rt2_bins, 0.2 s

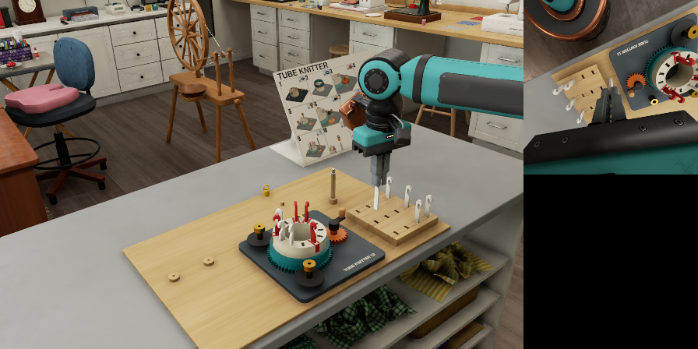R 476 107 183, 0 -1 -100, 23 97 -1, 4. Camera -83 839 674, 71 -54 -46, -62 -78 -5

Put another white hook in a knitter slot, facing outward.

0 136 166 140 128 128 109 255
